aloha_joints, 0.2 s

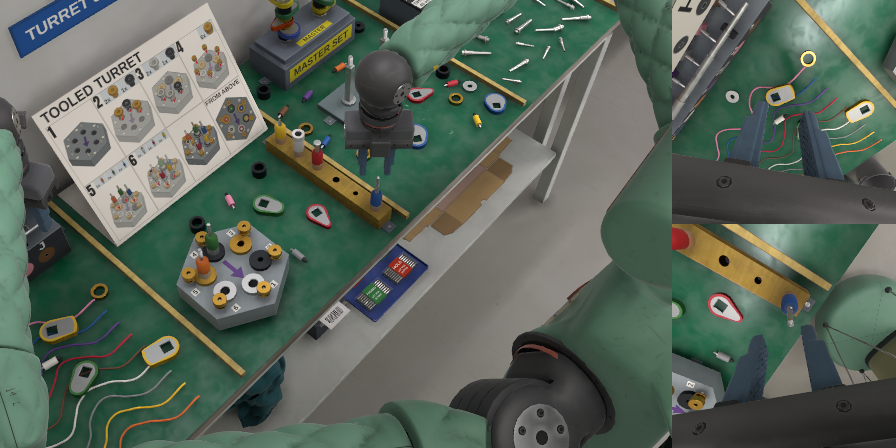R joints 114 31 -104 125 -74 77 -50, 562 1 153, 0 0 -100, -65 -76 0, 32. L joints 121 63 -114 93 104 -93 -28, 784 512 232, 0 0 -100, -82 -57 0, 29. Torso joints 450. Base. Camera -22 643 1198, 42 -40 -82, -67 -74 2
[2.112, 1.095, -1.986, 1.618, 1.808, -1.624, -0.481, 0.26, 1.989, 0.542, -1.820, 2.183, -1.298, 1.347, -0.872, 0.29, 0.450, 0.000, 0.000, 0.000]

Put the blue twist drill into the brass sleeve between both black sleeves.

[2.112, 1.095, -1.986, 1.618, 1.808, -1.623, -0.482, 0.26, 1.970, 0.554, -1.831, 2.200, -1.326, 1.339, -0.890, 0.29, 0.450, 0.000, 0.000, 0.000]
